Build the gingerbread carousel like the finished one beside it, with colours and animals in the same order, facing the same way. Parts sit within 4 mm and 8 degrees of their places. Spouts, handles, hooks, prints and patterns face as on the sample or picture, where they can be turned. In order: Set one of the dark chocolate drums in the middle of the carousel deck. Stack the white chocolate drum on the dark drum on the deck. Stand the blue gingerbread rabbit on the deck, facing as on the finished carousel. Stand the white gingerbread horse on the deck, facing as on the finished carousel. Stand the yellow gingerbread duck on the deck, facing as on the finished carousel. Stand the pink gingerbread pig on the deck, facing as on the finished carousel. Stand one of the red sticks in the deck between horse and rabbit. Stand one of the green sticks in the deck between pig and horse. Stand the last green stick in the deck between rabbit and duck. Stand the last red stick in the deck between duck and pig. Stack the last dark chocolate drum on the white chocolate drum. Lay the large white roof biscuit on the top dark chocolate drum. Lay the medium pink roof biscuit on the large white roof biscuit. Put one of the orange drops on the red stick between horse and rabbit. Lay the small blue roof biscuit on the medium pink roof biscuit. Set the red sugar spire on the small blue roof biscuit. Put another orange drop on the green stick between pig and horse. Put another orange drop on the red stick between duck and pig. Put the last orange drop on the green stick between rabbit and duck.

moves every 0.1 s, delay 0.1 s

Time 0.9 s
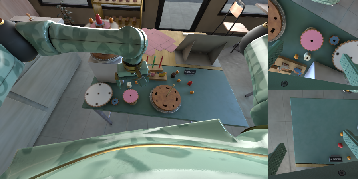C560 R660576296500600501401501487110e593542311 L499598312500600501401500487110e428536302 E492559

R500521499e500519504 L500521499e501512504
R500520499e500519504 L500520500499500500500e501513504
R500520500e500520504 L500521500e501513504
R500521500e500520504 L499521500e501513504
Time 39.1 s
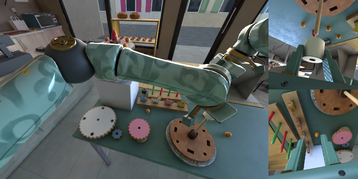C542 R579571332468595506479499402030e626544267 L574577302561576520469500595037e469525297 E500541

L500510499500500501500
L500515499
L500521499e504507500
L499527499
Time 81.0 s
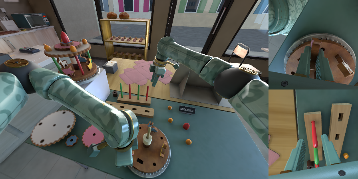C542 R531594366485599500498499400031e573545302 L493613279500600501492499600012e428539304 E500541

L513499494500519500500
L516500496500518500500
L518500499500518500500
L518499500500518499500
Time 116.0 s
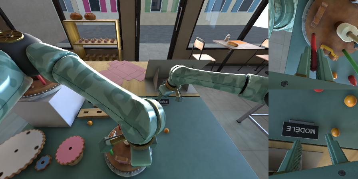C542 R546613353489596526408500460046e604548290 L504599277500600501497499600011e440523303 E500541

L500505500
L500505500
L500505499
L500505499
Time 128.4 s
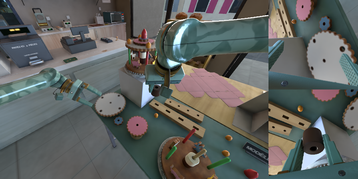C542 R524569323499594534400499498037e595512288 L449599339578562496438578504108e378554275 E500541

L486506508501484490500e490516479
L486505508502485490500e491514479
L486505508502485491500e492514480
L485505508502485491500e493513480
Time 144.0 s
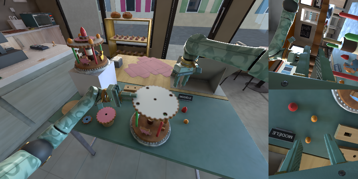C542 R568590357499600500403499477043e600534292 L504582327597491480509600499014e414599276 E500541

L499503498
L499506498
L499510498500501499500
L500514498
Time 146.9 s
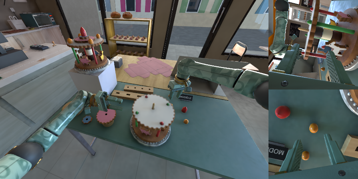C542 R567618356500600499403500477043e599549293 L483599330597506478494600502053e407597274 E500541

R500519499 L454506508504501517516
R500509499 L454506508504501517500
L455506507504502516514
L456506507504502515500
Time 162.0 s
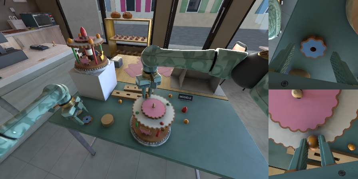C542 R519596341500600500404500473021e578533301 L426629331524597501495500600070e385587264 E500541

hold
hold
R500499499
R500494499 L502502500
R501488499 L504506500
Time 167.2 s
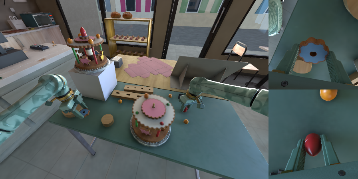C542 R586634345500600500403500477029e612556282 L431616331524597502495499600053e384580268 E500541

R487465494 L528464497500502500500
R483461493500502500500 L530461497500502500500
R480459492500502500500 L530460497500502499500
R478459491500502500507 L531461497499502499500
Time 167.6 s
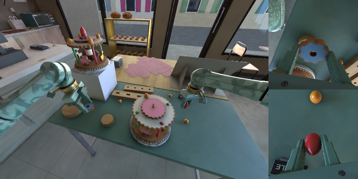C542 R581620343500600500402500479030e614549281 L442600330524597502498499600053e386573277 E500541

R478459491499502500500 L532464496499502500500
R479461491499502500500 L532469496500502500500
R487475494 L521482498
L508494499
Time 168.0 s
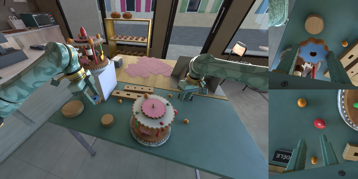C542 R571602340500600500402500482027e614540282 L456585329524597501501499600053e392562287 E500541

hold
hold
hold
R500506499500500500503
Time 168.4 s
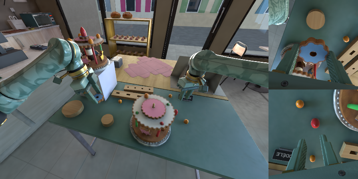C542 R570600339500600499402500482027e613539282 L458584328524597500501499600053e393561288 E500541

R499514500500499500511
R498524500500498500500
R498533500500498500508
R498537500501498500500
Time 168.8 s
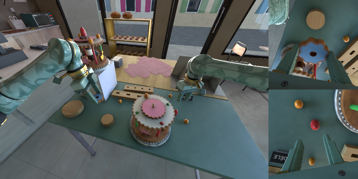C542 R570606340500600499402500481038e613542283 L458584328524597501501499600053e393561288 E500541

R498536500501497500503
R498528500
R499518499
R499508499
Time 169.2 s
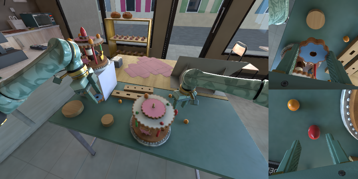C542 R569621340500600500403500477049e611550284 L458584328524597501501499600053e393561288 E500541

hold
R500499500
R500499500500499501500
hold
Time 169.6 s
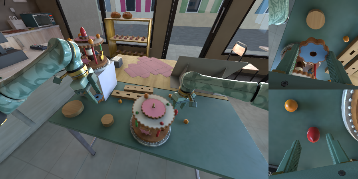C542 R569624340500600500403500477049e611551284 L458584328524597501501499600053e393561288 E500541

R500499500500500500500
hold
R500503500
R500507501
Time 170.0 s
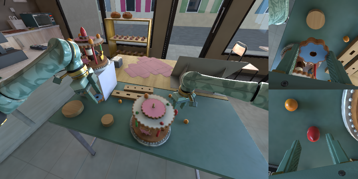C542 R569624340500600500403500477049e611551284 L458584328525597501501499600053e393561288 E500541

R500514501
R500520501
R500521500
R500519500
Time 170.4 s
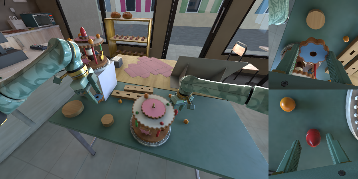C542 R569631340500600500403500477049e610554285 L458584328524597501501499600053e393561288 E500541

R500513500
R500507499
hold
hold
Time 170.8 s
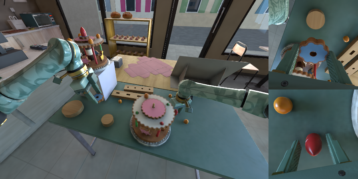C542 R569636340500600500403500477049e609558285 L458584328524597501501499600053e393561288 E500541

R500500500500500500478
hold
hold
hold
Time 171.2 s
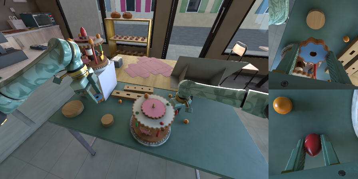C542 R569636341500600500403500477029e609558285 L458584328525597501501499600053e393561288 E500541

hold
R500500499500500500497
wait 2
R500494499 L508499498
R500487498 L519499498500501500500
R499477494500501500500 L533498497
R498468488500502500500 L544498495500502500500
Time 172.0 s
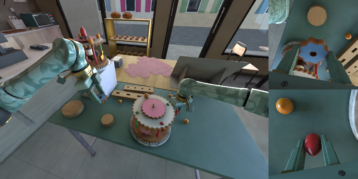C542 R569632340500600500403500477029e609557285 L464584328524597500502499600053e395561289 E500541

R498460480500504500500 L550497495e536499521
R497456474500505500500 L553497494500502500500e541500520
R496455470500505500500 L555498494500502500500
R496456469499505500500 L555497495501502500500
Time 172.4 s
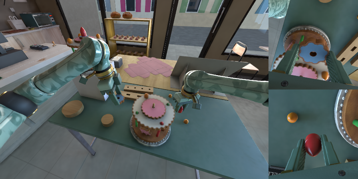C542 R567615331500600500401500483029e615548280 L486583326524597499505500600053e410560298 E500541

R496457470499505500500 L554498495501502499500
R496460472499505500500 L554498495500502499500e548499510
R497470478499504500500 L552497495500502499500e549499507
R499480486499503500500 L548497495501502500500
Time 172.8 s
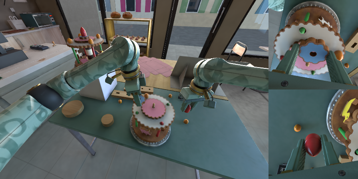C542 R565598319499600500400499490029e621538274 L510582323524597498508500600053e431558304 E500541

R499489493 L537498496501502500500
R499496497 L524499498
L511499499
L502499500500500499500
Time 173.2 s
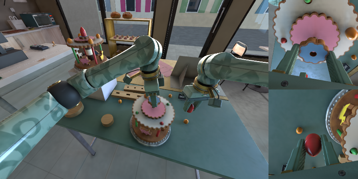C542 R565594316499600499400499492029e622535272 L524581322523597498510500599053e446556304 E500541

hold
hold
L500502499
L500506499
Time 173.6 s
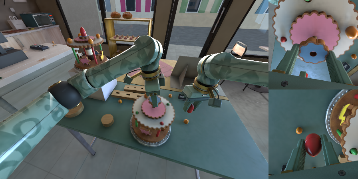C542 R565594316499600499400499492029e622535272 L524581322524597498510500599053e446556304 E500541

L500511500
L499515500
L499517500
L500517499
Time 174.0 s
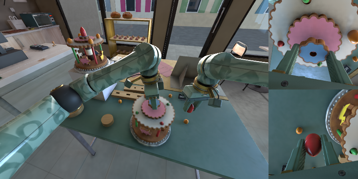C542 R565594316499600499400499492029e622535272 L524587322524597498510500599053e446559303 E500541

L500512499e501513496
L500507499
hold
hold
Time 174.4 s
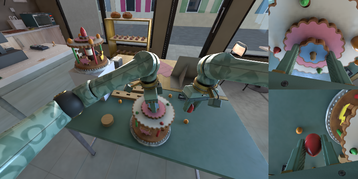C542 R565594316499600499400499492029e622535273 L524592322524597498510500599053e446565302 E500541

hold
L500499500500500500514
hold
hold
hold
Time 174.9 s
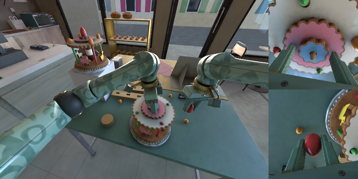C542 R565594316499600499400499492029e622535273 L524592322524597498510500599067e446565302 E500541

R496498500 L499497499
R491496500 L497492499
R481492501500501500500 L492488503500498500500
R471488502 L486485508500495499500
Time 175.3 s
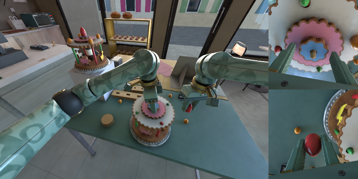C542 R562593317499600499400499492029e621535274 L523590322524597498510500600067e446564302 E500541

R463485503500502500500 L478486516500491499496
R459485504 L471491523500487499500
R458484504500502500500 L466496528500485499495
R459484503 L464499531500484498500
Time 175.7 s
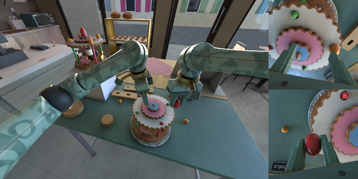C542 R546587319500600499400500495029e611529283 L513585330525597502494500600060e438560304 E500541

R460484503501502500500 L463499531501483498497e476504497
R461485503 L463499531501482499500
R468487502500501501500 L465503530501483499497
R478491501500501501500 L467508528501483499500
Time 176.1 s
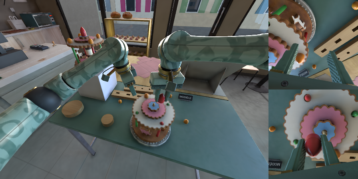C542 R529581321500600499400500497029e596522291 L497585344527596509469500595054e428560303 E500541

R488494501 L472517524501483499500
R495497500 L478527519501483499500
L482536516501482499494
L483540514501482499500
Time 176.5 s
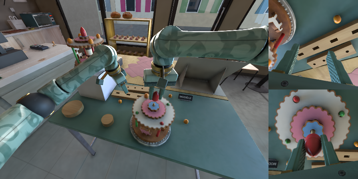C542 R524579321499600499400499498029e591520293 L486594354525595517445500584048e421565300 E500541

L484542513502483499500
L484542513502483499500e498526488
L485541513502483499495
L486540512502484499500
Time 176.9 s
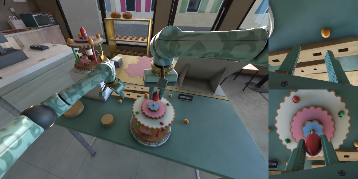C542 R524579321499600499400499498029e591520293 L478613361521595524425500566043e419575296 E500541

L488533510502487499500
L491523507501491499500
L495513504501494500500
hold
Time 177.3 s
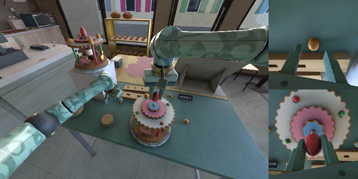C542 R524579321499600499400499498029e591520293 L474626365518594529415500552043e419582292 E500541

hold
hold
hold
R500504500
R500510499
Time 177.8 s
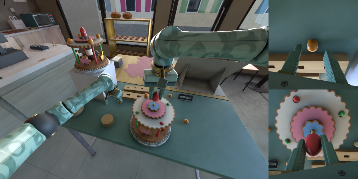C542 R524579321499600499400499498029e591520293 L473627365517594530414499551043e419582292 E500541

R500516499
R500518499
R500517499
R500514499
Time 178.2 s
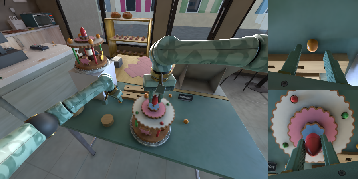C542 R524585321500600499400500498029e591524294 L473627365517594530414499551043e419582292 E500541

R500510500
R500505500
hold
R500500499
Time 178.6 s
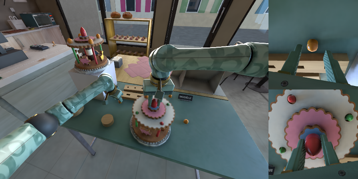C542 R524590321499600499400499498029e591527295 L473627365517594530414499551043e419582292 E500541

hold
hold
R500499499500500500514
hold
hold
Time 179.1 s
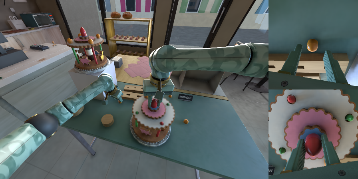C542 R524590321499600499400499498043e591527295 L473627365517594530414499551043e419582292 E500541

hold
hold
R500494500 L501501501
R501487500 L502504502
R502479499 L503508503
